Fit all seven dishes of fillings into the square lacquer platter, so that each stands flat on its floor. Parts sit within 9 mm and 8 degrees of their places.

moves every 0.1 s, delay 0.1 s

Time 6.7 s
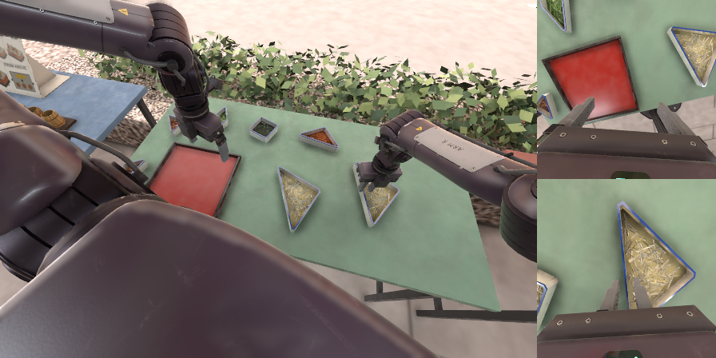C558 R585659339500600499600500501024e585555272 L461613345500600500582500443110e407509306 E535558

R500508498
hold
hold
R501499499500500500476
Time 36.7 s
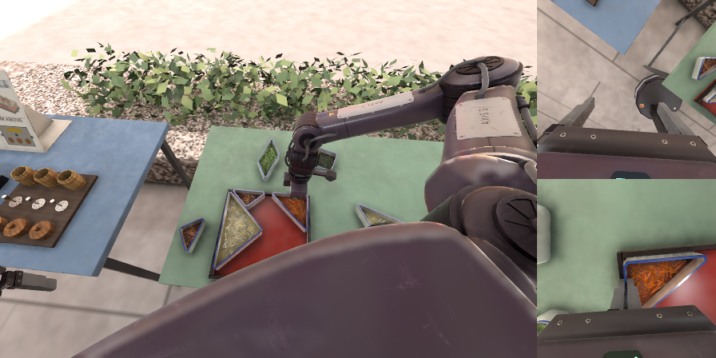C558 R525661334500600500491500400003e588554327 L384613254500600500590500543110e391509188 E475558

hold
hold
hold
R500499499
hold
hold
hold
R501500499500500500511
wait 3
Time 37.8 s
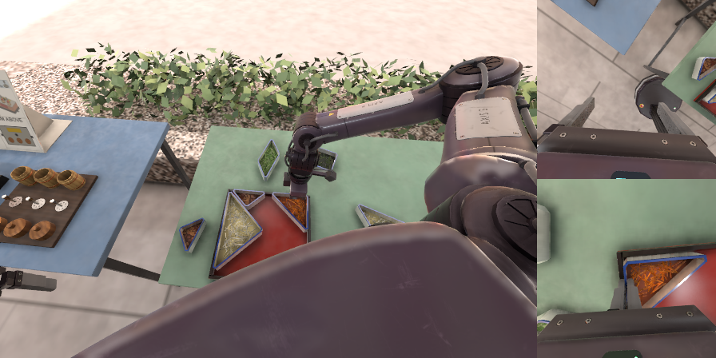C558 R525661334500600500491500400003e588554327 L384613254500600500590500543110e391509188 E475558

hold
hold
R501497500
R500485500
R501474501
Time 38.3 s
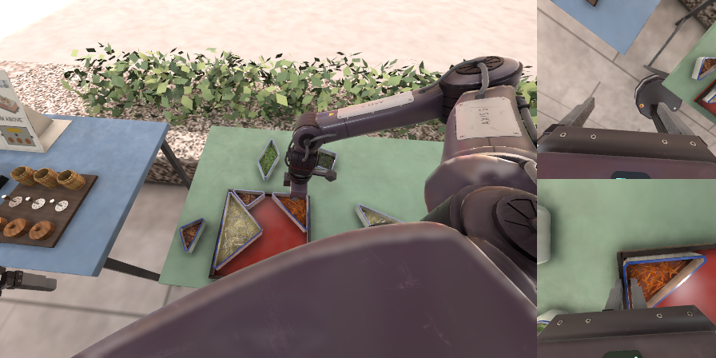C558 R525660334500600500491500400014e588554327 L384613254500600500590500543110e391509188 E475558

R506470506500503500500
R513474513500506500510
R520485522500508500500
R527496530500510500500
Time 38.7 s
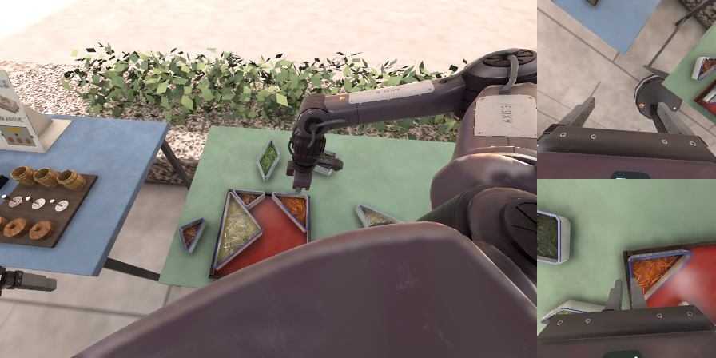C558 R527649337500600500487500401014e593550324 L384613254500600500590500543110e391509188 E475558

R531499536500511500500
R533501538500510500500e509497494
R531508537500510500500e502498499
R528513532500510500500
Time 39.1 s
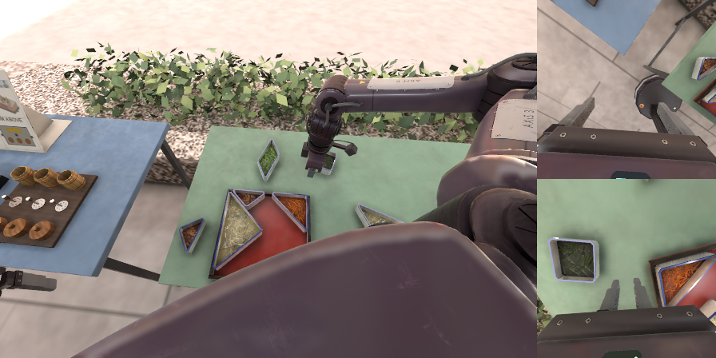C558 R540648352500600500472500404024e599549320 L384613254500600500590500543110e391509188 E475558

R521515524501509500500
R515512516501507500500
R508506508
R502501501500501499500
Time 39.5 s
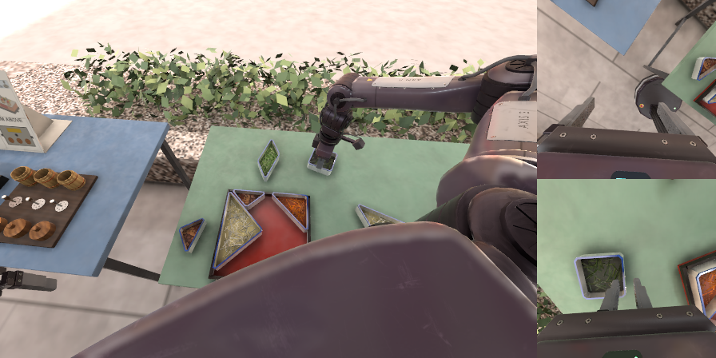C558 R550654364500600500459500409024e598550320 L384613254500600500590500543110e391509188 E475558

R500500499
hold
R500502499
R499511499
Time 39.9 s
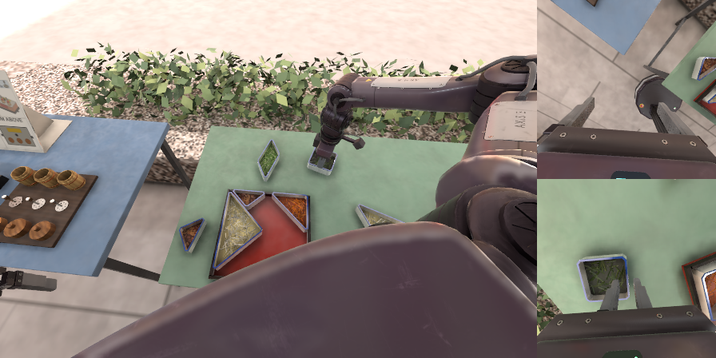C558 R550654365500600500458500409024e598550321 L384613254500600500590500543110e391509188 E475558

R499520499
R500520499
R500515499501501501500
R501508499
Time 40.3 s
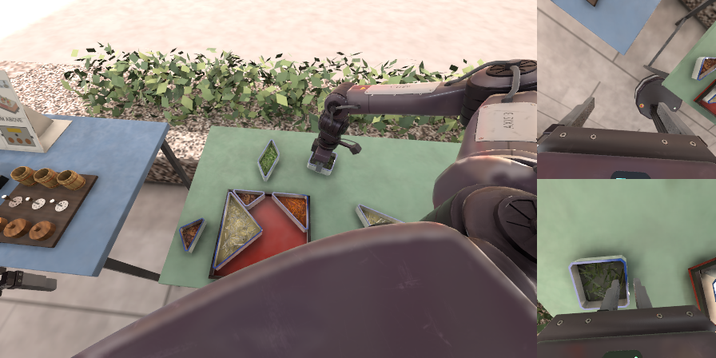C558 R550661365501600500458500409024e596553322 L384613254500600500590500543110e391509188 E475558

R501502499500500500500
hold
R500499499500500500476
hold
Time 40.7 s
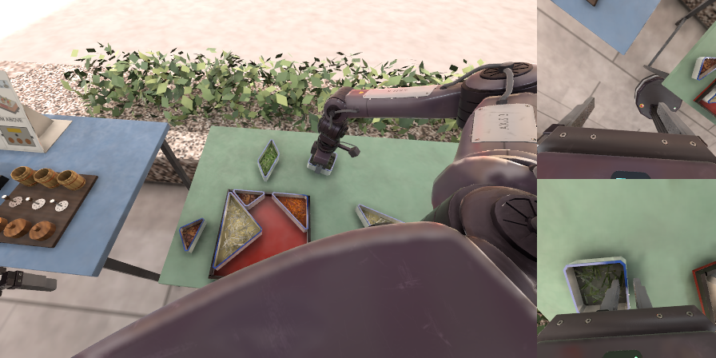C558 R550664365500600500458500409024e595554322 L384613254500600500590500543110e391509188 E475558

hold
hold
hold
hold
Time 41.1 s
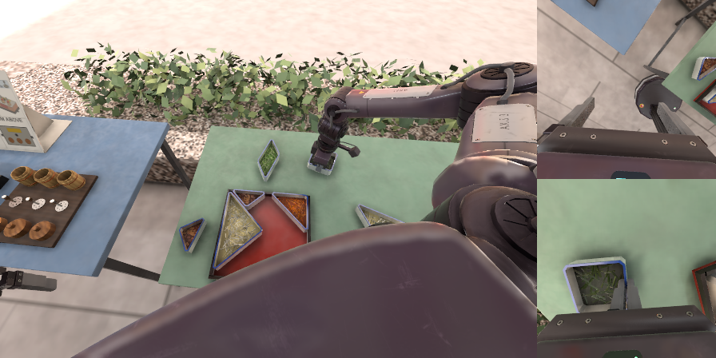C558 R550663365500600500458500409003e595554322 L384613254500600500590500543110e391509188 E475558

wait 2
R500487499
R500474498500499500500
R496467495501495500500
R492466489500491500500
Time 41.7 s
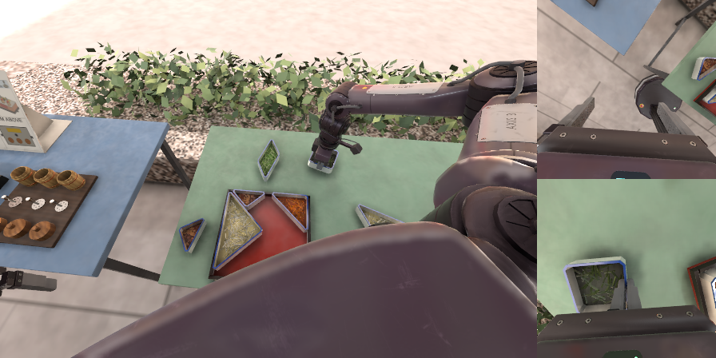C558 R550660364500600500458500409003e597552321 L384613254500600500590500543110e391509188 E475558

R486471482500487500500e505489497
R481479476500483500500
R477489470500482500500
R475496468500482500500
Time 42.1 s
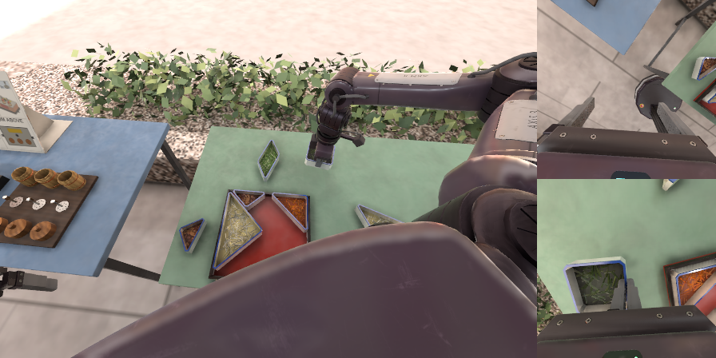C558 R544647357500600500476500403003e600548319 L384613254500600500590500543110e391509188 E475558

R474498467500482500500
R474499467501482500500
R475499466500482500500e487498510 Le501500500
R475499466500483500500e484496511
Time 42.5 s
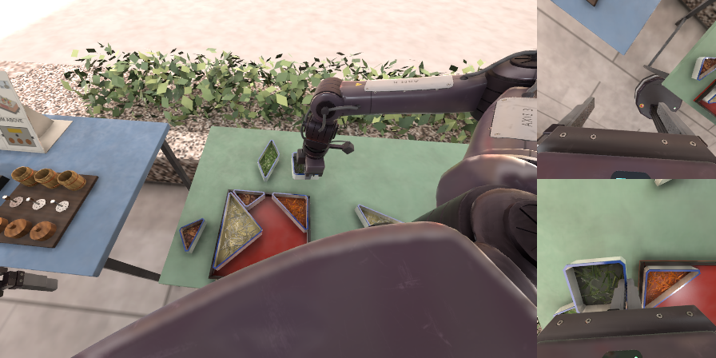C558 R533646343500600500504500400003e597549321 L384613254500600500590500543110e391509188 E475558

R475499467500483500500
R475499467500482500500
R474499467500482501500
R475500467500482501500
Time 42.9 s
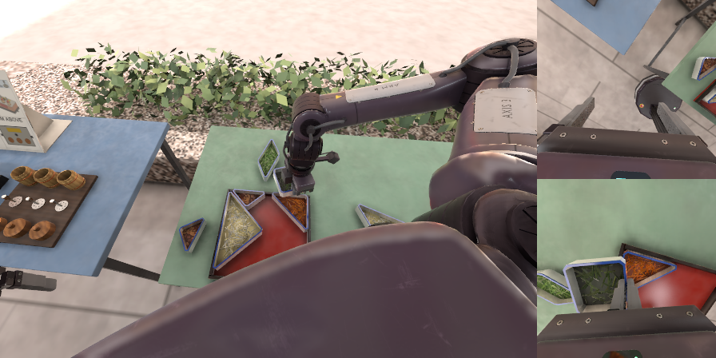C558 R522645328501600500531500405003e589547327 L384613254500600500590500543110e391508188 E475558

R477502470501482500500
R480506473500483500500
R484509479500485500500
R489510485500488501500e482503506
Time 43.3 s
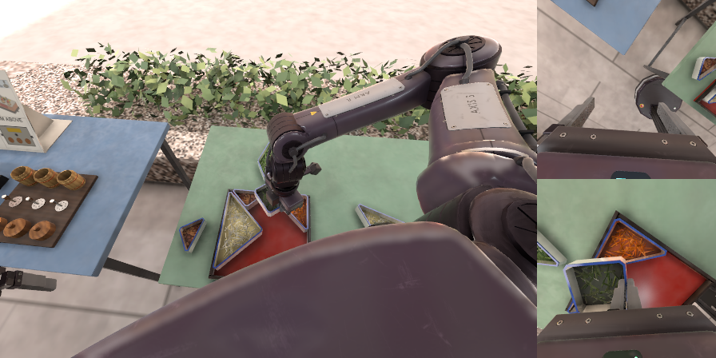C558 R511647315501600500556500417003e576549332 L384613254500600500590500543110e392508188 E475558

R495507492500493501500
hold
hold
hold
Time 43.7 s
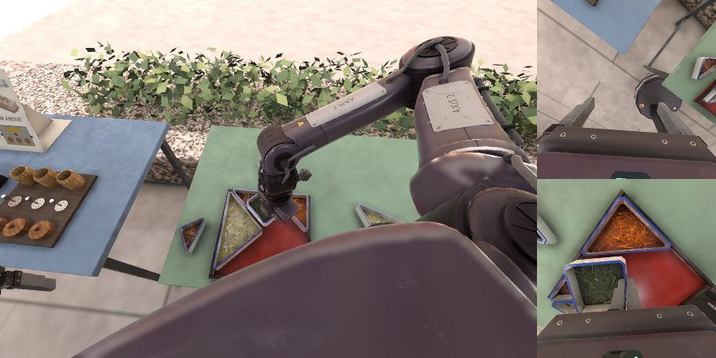C558 R508649311500600500565500424003e571550334 L385613254500600500590500543110e392508188 E475558

R502507499
R502515499501500500500
R501518499
R501518499
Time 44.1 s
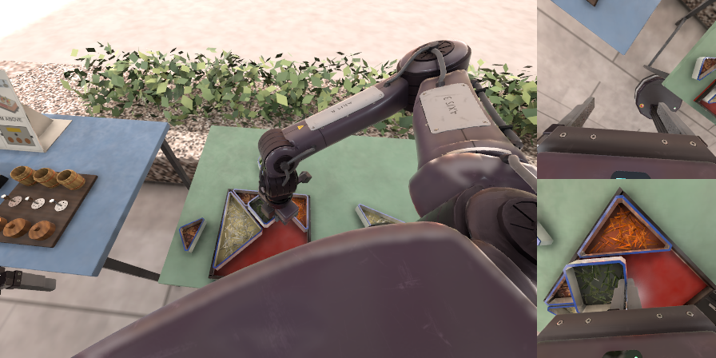C558 R509652311500600500565499424003e571552334 L384613254500600500590500543110e392508188 E475558

R501515500
R501511499
R500505500
R500501499
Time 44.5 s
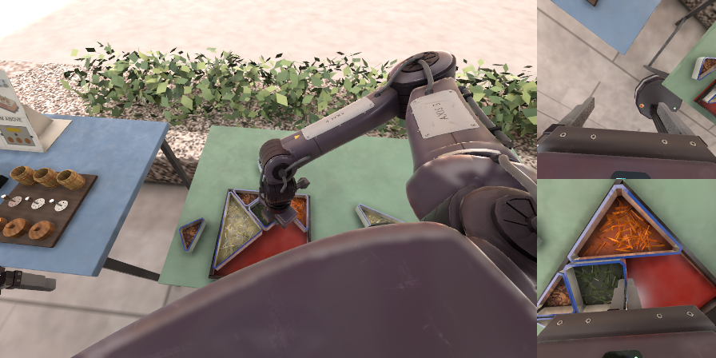C558 R509659311500600500565500424003e569556334 L384613254500600500590500543110e392508188 E475558

hold
hold
R501500500500500500511
hold
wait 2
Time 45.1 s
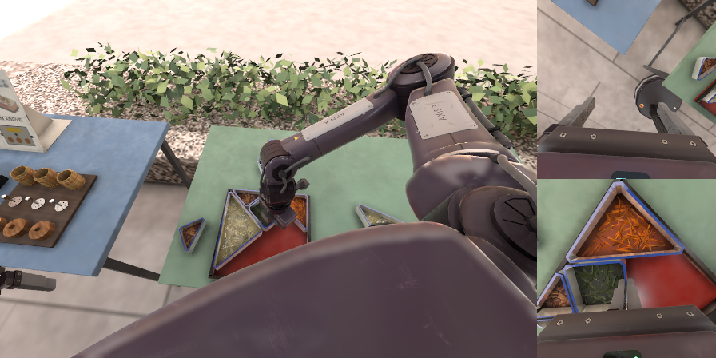C558 R508660311500600500565500424008e569556334 L384613254500600500590500543110e392508188 E475558

R501500499
hold
R501492499
R501479499
R496471499500498500500
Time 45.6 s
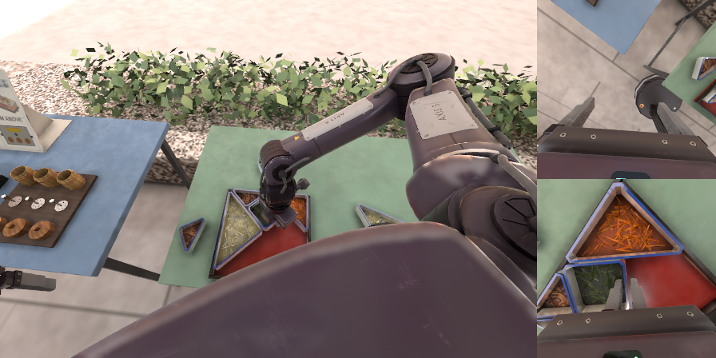C558 R509659311500600500565500424014e570556334 L384613254500600500590500543110e392508188 E475558

R488471497500495500500
R478478495500493500510e477487506
R467490494500491500500e463493507
R457498493500489500500e451499505
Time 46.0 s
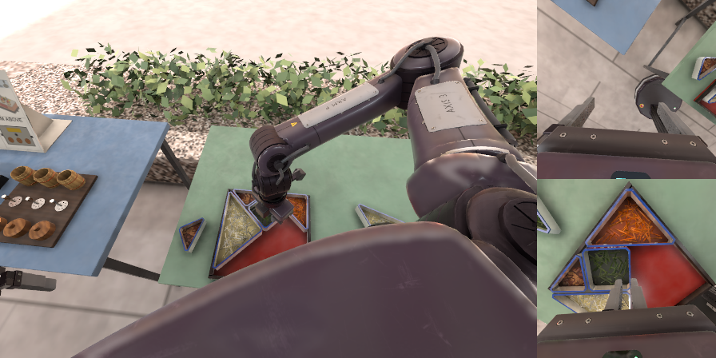C558 R503648310500600500570500428014e566550335 L384613254500600500590500543110e391508188 E475558

R452500491500488500500
R449500490500489500500
R448500490500489500500
R449499490500489501500
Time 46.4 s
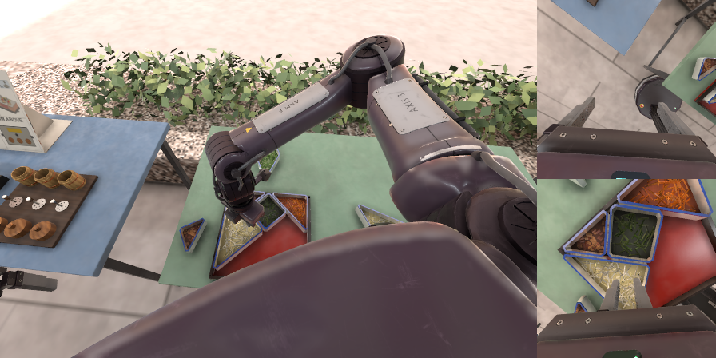C558 R482648306500600500581500441024e543551336 L385613254500600500590500543110e392508188 E475558

R449499490500489501500
R452503491500489500500e453501483
R456510491500489500500e458503481
R463514493500489501500e466506482
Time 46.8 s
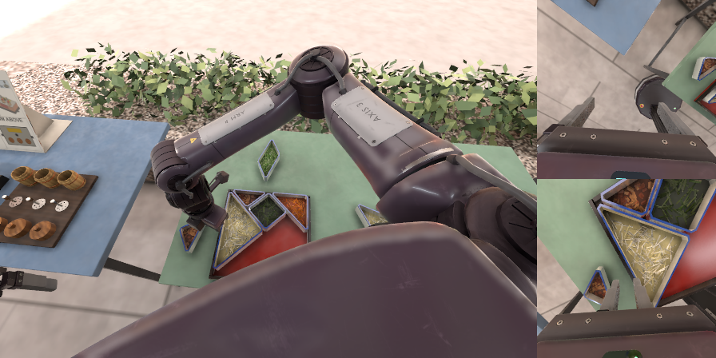C558 R460648302501600500590499456024e521552330 L385613254500600500590500543110e392508188 E475558

R473514495500491501500
R485510497500494501500
R495504499
hold
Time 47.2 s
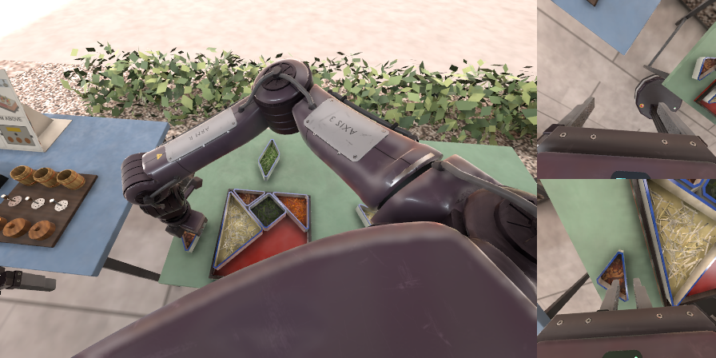C558 R447654300501600500595499468024e510554323 L385613254500600500590500543110e392508188 E475558

hold
R501500499
hold
hold
